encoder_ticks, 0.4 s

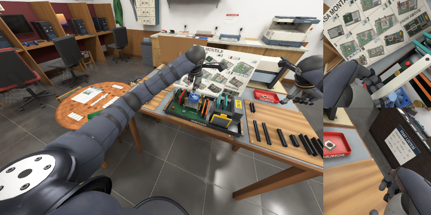R joints 98 24 -95 42 -119 84 -106, 747 -343 920, 0 1 -100, 56 -83 -1, 25, tips 17 19 106, 16 75 108, 6 44 74, -10 40 66, -21 39 60. L joints 73 17 -47 83 37 -98 41, 659 92 936, 0 1 -100, -100 2 0, 12, tips 16 -32 124, 24 -59 125, 6 -58 125, -10 -43 56, -22 -42 51. Torso joints 546. Base. Camera 125 35 1263, 66 32 -68, 44 -90 0
3167,2324,970,2529,693,3005,844,25,17,19,106,16,75,108,6,44,74,-10,40,66,-21,39,60,2883,2239,1511,2992,2470,935,2514,12,16,-32,124,24,-59,125,6,-58,125,-10,-43,56,-22,-42,51,546,0,0,2048

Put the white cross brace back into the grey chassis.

3167,2324,970,2529,693,3005,844,25,17,19,106,16,75,108,6,44,74,-10,41,65,-21,39,60,2867,2240,1506,2996,2462,949,2517,0,18,-60,113,22,-48,121,5,-43,117,-11,-42,56,-21,-42,51,546,0,0,2048
